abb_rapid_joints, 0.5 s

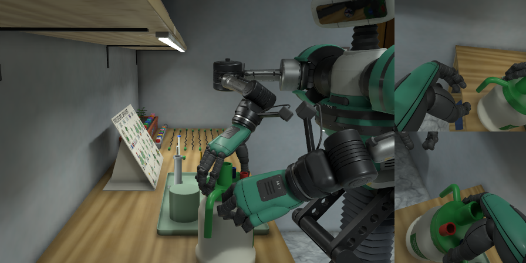R joints 95 17 -96 111 53 -74 75, 414 100 190, -1 -3 -100, 91 42 -3, 96, tips 14 -10 123, 22 106 124, 4 106 125, -13 101 122, -28 101 104. L joints 25 101 -41 116 143 -25 -1, 433 283 212, -4 -72 -69, -100 -1 7, 27, tips 15 -26 124, 24 -68 125, 6 -68 125, -10 -41 66, -21 -39 60. Torso joints 283. Base. Camera 622 859 474, -17 -96 -20, -98 17 1
T_ROB_R: MoveAbsJ [94.7,17.2,-95.8,110.9,53.2,-74.3,74.9], vmax, fine, tool0;
T_ROB_R: g_MoveTo 96.0;
T_ROB_R: Set_thumb [13.7,-10.3,123.1];
T_ROB_R: Set_index [22.4,106.3,123.6];
T_ROB_R: Set_middle [4.3,106.0,125.3];
T_ROB_R: Set_ring [-12.9,101.0,121.9];
T_ROB_R: Set_little [-28.3,101.5,103.9];
T_ROB_L: MoveAbsJ [25.3,101.2,-40.8,116.4,142.8,-25.5,-0.7], vmax, fine, tool0;
T_ROB_L: g_MoveTo 27.3;
T_ROB_L: Set_thumb [15.1,-25.6,124.2];
T_ROB_L: Set_index [23.6,-67.7,125.2];
T_ROB_L: Set_middle [5.9,-68.1,124.7];
T_ROB_L: Set_ring [-10.2,-40.5,66.2];
T_ROB_L: Set_little [-21.0,-39.1,59.6];
Set_torso [282.8];
Set_base [0.0,0.0,0.0];

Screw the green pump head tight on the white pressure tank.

T_ROB_R: MoveAbsJ [87.2,-3.8,-91.6,90.3,53.6,-114.4,125.5], vmax, fine, tool0;
T_ROB_R: g_MoveTo 86.3;
T_ROB_R: Set_thumb [18.3,56.5,116.2];
T_ROB_R: Set_index [20.3,70.2,127.8];
T_ROB_R: Set_middle [4.1,86.2,126.1];
T_ROB_R: Set_ring [-11.9,94.9,122.9];
T_ROB_R: Set_little [-28.2,101.7,103.9];
T_ROB_L: MoveAbsJ [25.0,101.0,-40.3,116.2,142.3,-25.6,-0.2], vmax, fine, tool0;
T_ROB_L: g_MoveTo 27.2;
T_ROB_L: Set_thumb [15.3,-25.8,123.8];
T_ROB_L: Set_index [23.6,-67.9,125.3];
T_ROB_L: Set_middle [5.9,-68.3,124.7];
T_ROB_L: Set_ring [-10.3,-40.8,66.2];
T_ROB_L: Set_little [-20.4,-39.2,59.4];
Set_base [0.1,0.0,0.0];
